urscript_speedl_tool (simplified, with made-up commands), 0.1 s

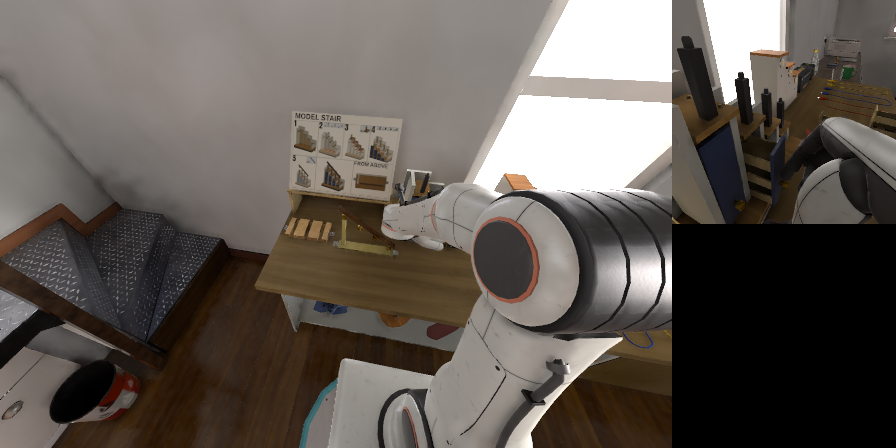R 308 611 563, 4 84 55, 100 -1 -5, 36, tips 21 27 177, 21 106 178, 9 62 105, -14 57 93, -30 55 83. Base. Camera 718, 0 71 70, 100 0 0

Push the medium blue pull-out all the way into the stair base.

speedl(in_tool([0.066, 0.013, 0.043, 0.00, 0.00, 0.00]), a=5)
rq_move(187)
set_thumb([0.000, 0.000, 0.000])
set_index([0.000, 0.000, 0.000])
set_middle([0.000, 0.000, 0.000])
set_ring([0.000, 0.000, 0.000])
set_little([0.000, 0.000, 0.000])
set_base([0.000, 0.000, 0.00])
